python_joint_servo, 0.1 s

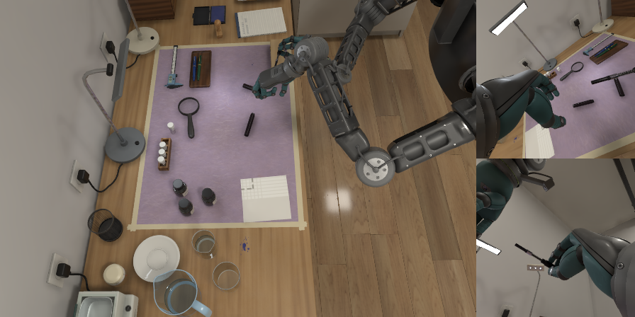R joints 26 30 -65 109 -89 -84 103, 538 -117 255, 98 -22 -1, -2 -17 98, 8, tips 15 32 125, 24 55 126, 6 55 126, -10 41 59. L joints 59 20 -51 102 30 -100 53, 582 54 242, 0 0 -100, -100 0 0, 48, tips 14 -15 125, 24 -78 125, 6 -78 125, -10 -40 66. Torso joints 375. Base. Camera 625 813 1243, 6 -47 -88, -100 1 -7
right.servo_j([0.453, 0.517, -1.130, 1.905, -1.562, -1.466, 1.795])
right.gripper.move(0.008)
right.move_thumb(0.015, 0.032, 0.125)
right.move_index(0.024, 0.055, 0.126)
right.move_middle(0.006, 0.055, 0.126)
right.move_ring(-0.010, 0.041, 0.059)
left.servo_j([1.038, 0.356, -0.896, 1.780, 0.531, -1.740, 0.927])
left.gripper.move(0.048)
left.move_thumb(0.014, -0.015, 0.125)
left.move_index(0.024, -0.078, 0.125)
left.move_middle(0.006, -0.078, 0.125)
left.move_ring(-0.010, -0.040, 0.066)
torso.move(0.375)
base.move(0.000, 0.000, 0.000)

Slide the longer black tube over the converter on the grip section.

right.servo_j([0.454, 0.515, -1.130, 1.903, -1.562, -1.467, 1.794])
right.gripper.move(0.000)
right.move_thumb(0.016, 0.040, 0.123)
right.move_index(0.023, 0.051, 0.125)
right.move_middle(0.006, 0.052, 0.124)
right.move_ring(-0.010, 0.041, 0.060)
left.servo_j([1.038, 0.356, -0.896, 1.780, 0.531, -1.740, 0.926])
left.gripper.move(0.049)
left.move_thumb(0.015, -0.015, 0.125)
left.move_middle(0.006, -0.079, 0.125)
left.move_ring(-0.010, -0.040, 0.067)
